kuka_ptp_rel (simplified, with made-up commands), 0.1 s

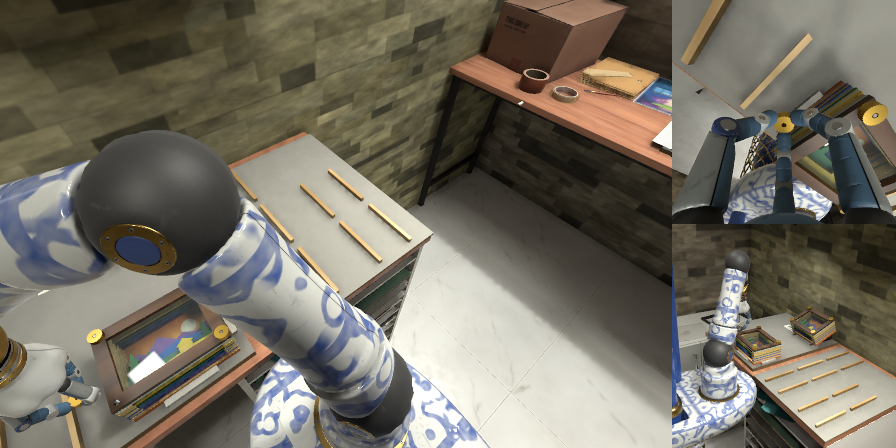R joints -31 23 24 103 -11 56 134, 348 344 99, 1 1 -100, 27 -96 0, 19, tips 0 -17 146, 15 9 147, -16 9 146. Torso joints 543. Base. Camera 0 103 663, 50 -40 -77, -63 -78 0

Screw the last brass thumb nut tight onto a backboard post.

PTP_REL {A1 1.47, A2 -0.31, A3 1.99, A4 -0.72, A5 -0.35, A6 1.69, A7 -7.69}
GRIP(4.1)
